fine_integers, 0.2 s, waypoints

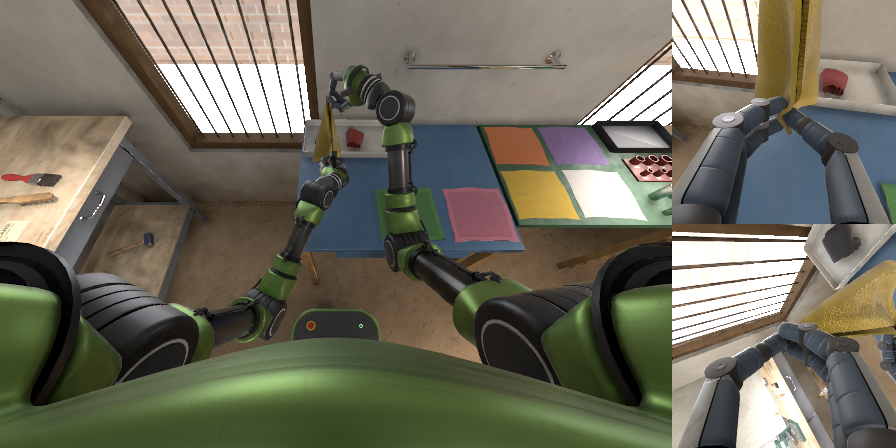R 738 9 1156, 61 54 -58, -44 -38 -82, 0, tips 0 -6 142, 12 3 144, -12 8 145. L 668 23 951, 91 17 -39, 14 -98 -11, 0, tips 0 7 146, 12 -5 148, -12 -5 148. Base. Head 0 63. Camera 97 0 1575, 45 0 -89, 0 -100 0
73823,905,115581,-20320,9138,-4650,0,0,-584,14241,1152,325,14359,-1151,823,14540,66809,2274,95144,-24821,-943,-16337,0,0,743,14637,1151,-538,14761,-1151,-534,14763,0,0,0,7,11007

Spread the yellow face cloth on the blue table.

74053,-176,115723,-20432,9049,-4648,0,0,-24,13995,1152,129,14252,-1152,49,14240,67119,2942,95667,-24487,251,-16238,34,0,-950,13801,1151,720,14143,-1152,752,14131,12,-16,1,25,11003
